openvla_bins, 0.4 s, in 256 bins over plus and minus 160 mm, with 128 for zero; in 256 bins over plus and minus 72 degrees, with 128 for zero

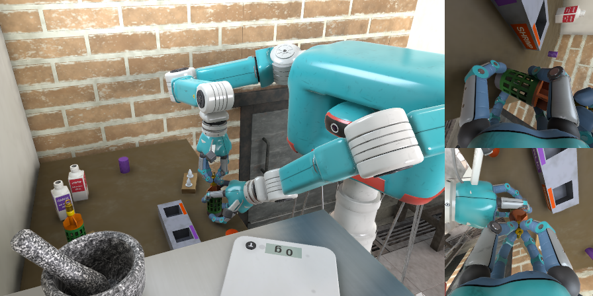R -22 74 876, -2 89 46, -66 -36 66, 9, tips 0 -11 123, 11 0 123, 0 11 124, -11 0 123. L -24 146 917, -74 29 61, -68 -34 -65, 48, tips 0 29 123, 35 0 123, 0 -33 123, -25 0 123. Base. Camera 587, 0 -89 -46

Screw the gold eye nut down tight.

128 129 128 129 68 96 36 128 122 129 136 128 130 128 134 130 120 128 130 128 128 128 128 128 128 68 128 128 128 128 128 128 128 128 128 128 128 128 128 128 128
